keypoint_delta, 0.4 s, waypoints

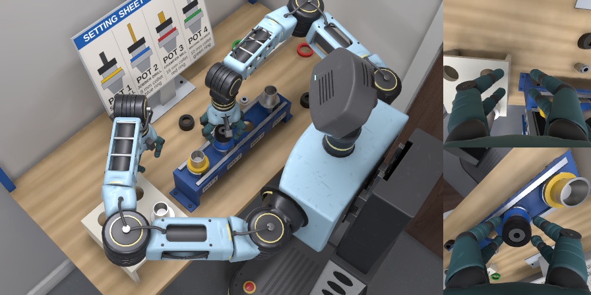R 7 1123 730, 0 100 0, -99 0 -17, 48, tips 19 -32 131, 19 32 131, -19 32 131, -19 -32 131. L -201 1129 653, 0 100 1, 62 -1 78, 40, tips 19 28 131, 19 -28 131, -19 -28 131, -19 28 131. Base. Camera 1301, 0 86 52, 100 0 0

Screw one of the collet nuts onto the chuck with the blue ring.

R500500500459501556543501443t500500500i500500500m500501500r500499500 L500500500498500497503500504t500500500i500500500m500499500r500500500 B500500501
